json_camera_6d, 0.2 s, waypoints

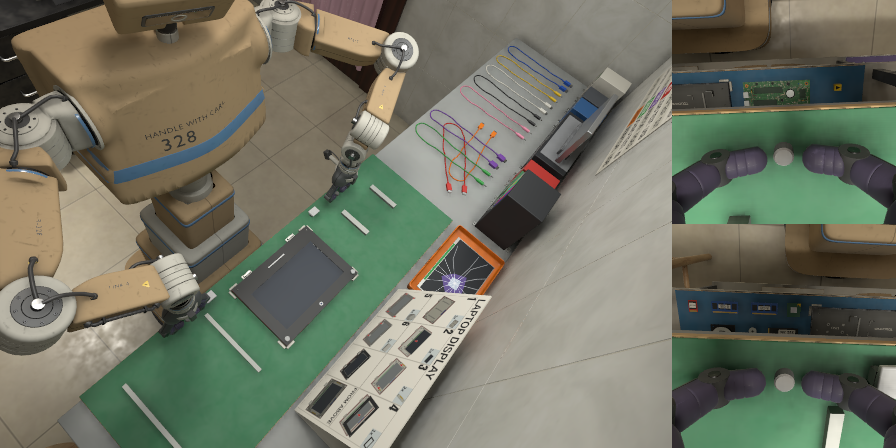R -358 231 961, -21 47 86, 65 -59 48, 22, tips 0 -20 130, 0 19 130. L 3 -90 1229, -21 48 85, 65 -58 49, 21, tips 0 20 130, 0 -18 130. Base. Camera 1012, 21 -48 -85
{"right": {"position": [-0.358, 0.231, 0.961], "rotation": [-0.731, -0.657, 0.185, 0.650, -0.588, 0.482], "gripper": 0.022, "thumb": [0.000, -0.020, 0.130], "index": [0.000, 0.019, 0.130]}, "left": {"position": [0.003, -0.090, 1.229], "rotation": [-0.730, -0.657, 0.187, 0.650, -0.585, 0.485], "gripper": 0.021, "thumb": [0.000, 0.020, 0.130], "index": [0.000, -0.018, 0.130]}, "base": [0.000, 0.000, 0.000]}

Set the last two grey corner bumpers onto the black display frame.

{"right": {"position": [-0.358, 0.231, 0.961], "rotation": [-0.732, -0.654, 0.191, 0.651, -0.588, 0.481], "gripper": 0.022, "thumb": [0.000, -0.020, 0.131], "index": [0.000, 0.019, 0.131]}, "left": {"position": [0.003, -0.089, 1.230], "rotation": [-0.731, -0.655, 0.190, 0.650, -0.585, 0.485], "gripper": 0.022, "thumb": [0.000, 0.020, 0.130], "index": [0.000, -0.019, 0.131]}, "base": [0.000, 0.001, 0.000]}
